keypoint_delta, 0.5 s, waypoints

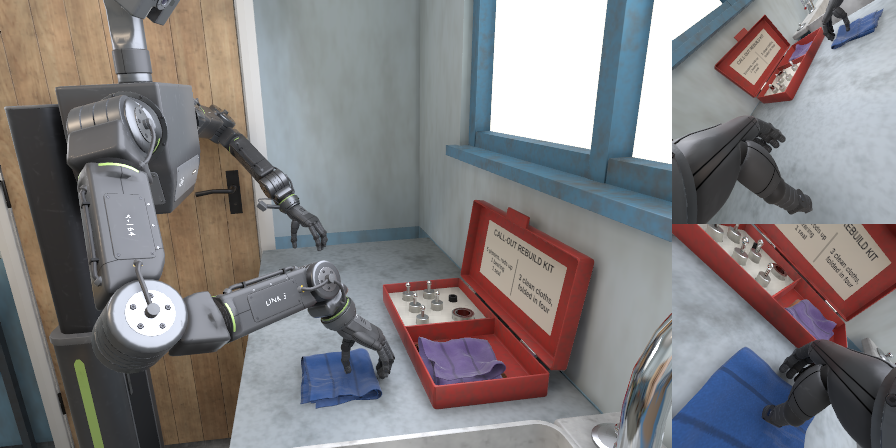R 28 492 717, -8 100 -1, 99 9 9, 46, tips 13 10 105, 18 69 105, 3 69 105, -10 69 103, -23 71 91. L -103 417 1200, 5 100 -3, -87 5 49, 72, tips 13 3 104, 17 -82 105, 4 -82 105, -10 -82 102, -24 -82 89. Base. Camera 514, -1 28 96, 100 5 0

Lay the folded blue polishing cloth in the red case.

R501507501495500500504500502t500499500i500500500m500500500r500500500l500500500 L500500500496500503504500498t500500501i500500500m500500500r500500500l500500500 B500500500
